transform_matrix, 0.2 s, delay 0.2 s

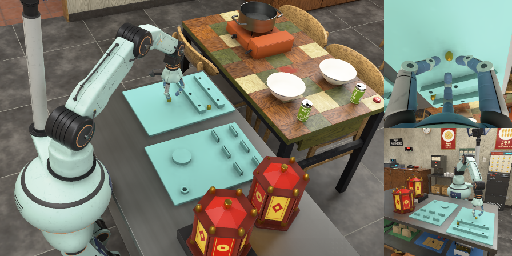R 528 335 881, 1 0 -100, 77 64 1, 37, tips 0 -26 147, 23 13 147, -23 13 146. Base. Camera -220 -1066 2186, 39 61 -69, 88 -47 8
matrix: -0.642 0.767 0.005 0.528 0.767 0.642 0.004 0.335 0.000 0.007 -1.000 0.881; gripper: 0.037; thumb: 0.000 -0.026 0.147; index: 0.023 0.013 0.147; middle: -0.023 0.013 0.146
base: 0.000 0.000 0.000

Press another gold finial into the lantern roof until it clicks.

matrix: -0.642 0.767 0.005 0.525 0.767 0.642 0.004 0.339 0.000 0.006 -1.000 0.854; gripper: 0.020; thumb: 0.000 -0.017 0.147; index: 0.014 0.009 0.147; middle: -0.016 0.009 0.146
